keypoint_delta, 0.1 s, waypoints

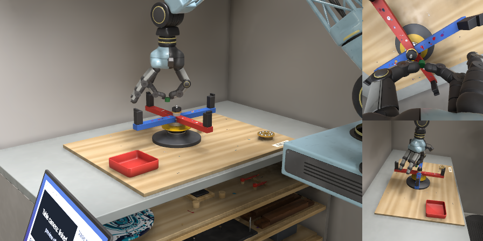R -47 399 1563, -1 100 -1, -100 -1 -10, 9, tips 0 -19 158, 30 111 168, 0 14 160, -30 111 168. Camera 559, 0 29 96, 100 0 0

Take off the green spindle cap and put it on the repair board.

R454534509488501495507501507t500504498i500498501m500495497r500498501
